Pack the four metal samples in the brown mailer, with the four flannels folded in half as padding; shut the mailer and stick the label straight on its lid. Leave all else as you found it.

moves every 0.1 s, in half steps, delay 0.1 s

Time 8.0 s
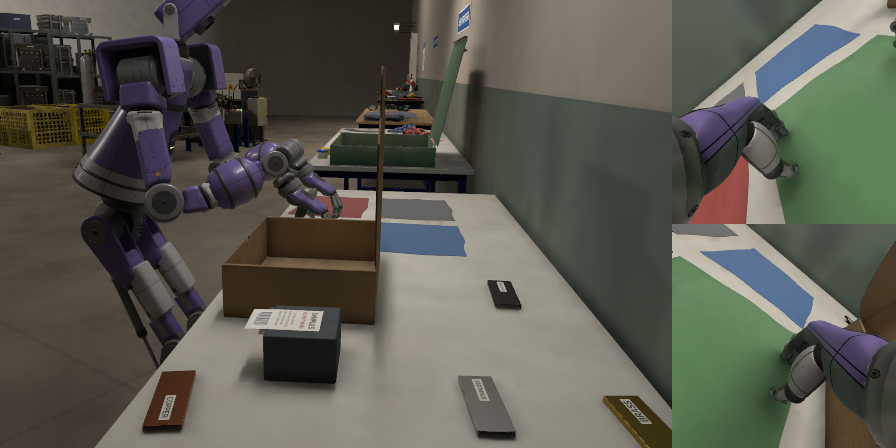C514 R486608626500600500599500490046t515516624i521577625m504577625r488578622e396580598 L491608683500600500400500510046t515484624i521423626m504422625r488422622e410579731

hold
R500502500
R500504500 L500502500
R500504500 L500504500
R500504500 L500506500
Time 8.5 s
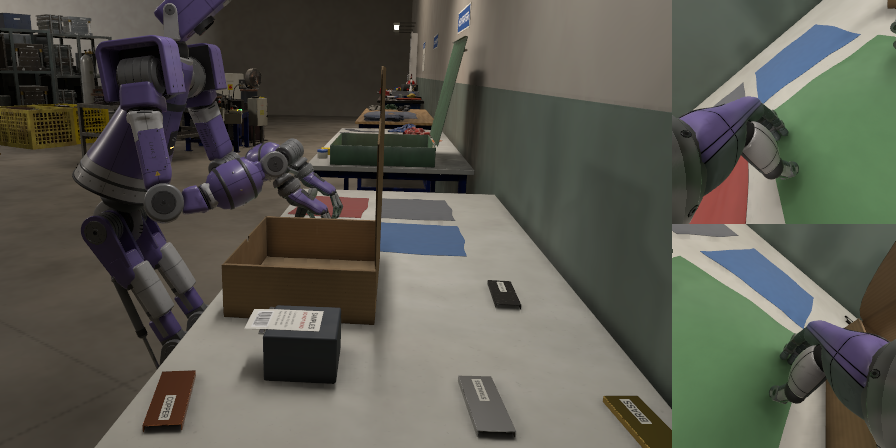C514 R486608625500600500599500490046t515516624i521577625m504577625r488578622e395580598 L491608683500600500400500510046t515484624i521423626m504422625r488422622e410579732

hold
R500504500 L500504500
R500504500
R500504500 L498504500
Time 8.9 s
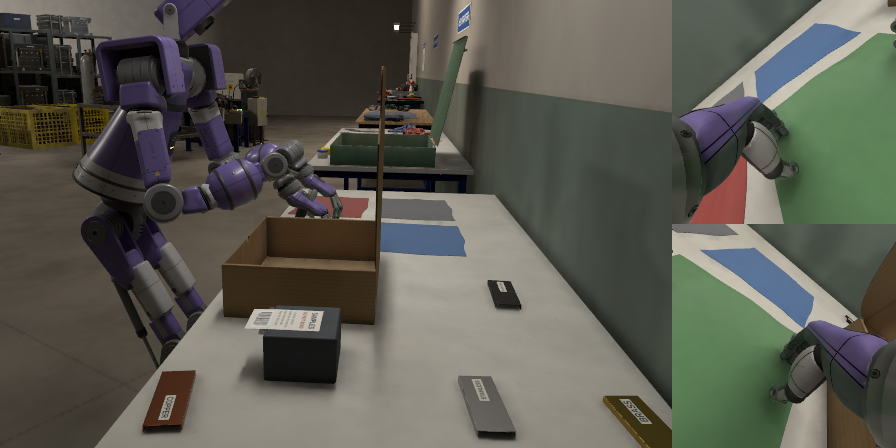C514 R486609625500600500599500490046t515516624i521577625m504577625r488578622e395580598 L491609683500600500400500510046t515484624i521423626m504422625r488422622e410579732

hold
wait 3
R500502500 L500502500
R500504500 L500504500
R500504500 L500504500
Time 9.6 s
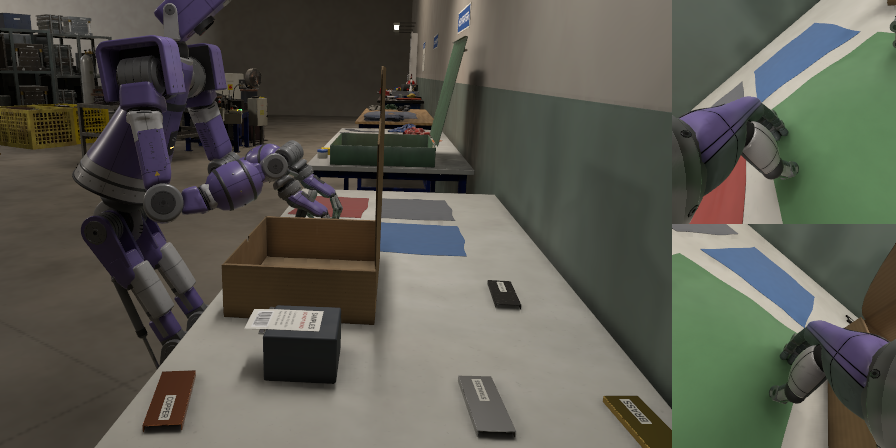C514 R486609625500600500599500490046t515516624i521577625m504577625r488578622e395580598 L491609683500600500400500510046t515484624i521423626m504422625r488422622e409579732

R500504500 L500504500
R500504500
L500504500
hold
Rt500500501 L500504500500500502500
Li500499499
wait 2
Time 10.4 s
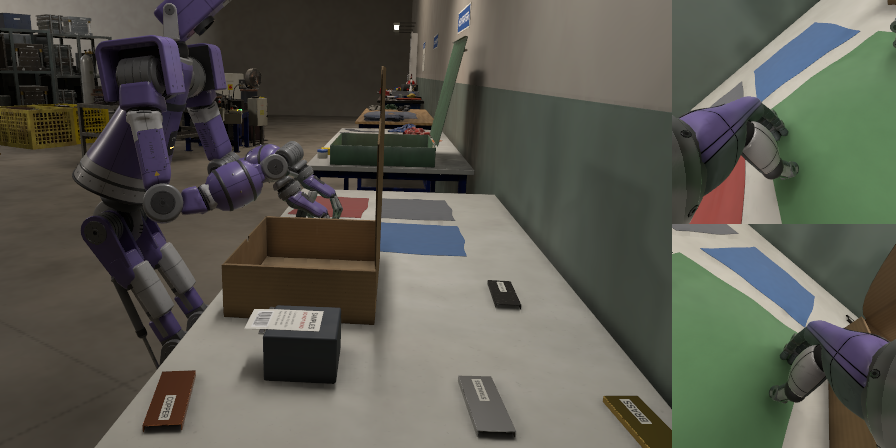C514 R486610625500600500599500490046t515516625i521577625m504577625r488578622e395580598 L491610683500600500400500510046t515484624i521423625m504422625r488422622e409579732

Rt500499500 Li500499500
Li500500501
hold
Rt500505500i500496501m500496501r500495500 Lt500495500i500504500m500504500r500505500
Li500505500
Ri500495500m500495500r500495500 Lm500505500r500505500
Rt500505500i500493500m500494500r500495500 Lt500496500i500504500m500504500r500505500
